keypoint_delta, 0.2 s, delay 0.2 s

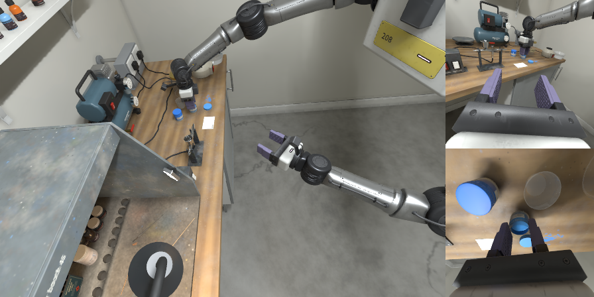R -233 686 804, 0 100 0, -5 0 100, 33. L 73 609 482, -77 -7 64, 64 1 77, 62. Base. Camera 731, -10 79 61, 99 12 0

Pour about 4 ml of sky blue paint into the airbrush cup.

R500471499498499533502499468 L441512553511474504506475508 B500500500
